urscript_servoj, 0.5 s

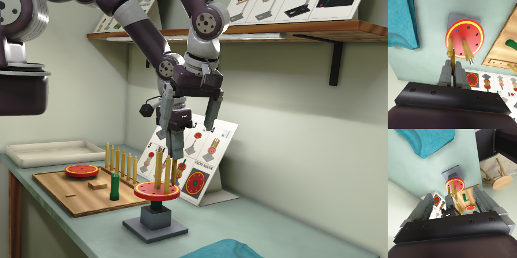R joints 29 9 46 92 29 43 -127, 389 -287 1103, 8 33 -94, -97 25 1, 94. L joints -44 55 21 61 -11 37 52, 458 -156 998, 15 1 -99, 0 100 1, 12. Torso joints 875. Base. Camera -96 -923 1225, 61 77 -17, 79 -61 7
servoj([0.5041, 0.1535, 0.7961, 1.6026, 0.5071, 0.7497, -2.2199]) # right
rq_move(0) # right
servoj([-0.7613, 0.9555, 0.3721, 1.0690, -0.1870, 0.6462, 0.9048]) # left
rq_move(223) # left
set_torso([0.875])
set_base([0.000, 0.000, 0.0000])

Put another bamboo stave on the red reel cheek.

servoj([-0.7569, 0.9772, 0.3719, 1.0557, -0.1883, 0.6377, 0.9024]) # left
rq_move(255) # left
set_base([0.000, 0.000, -0.0003])
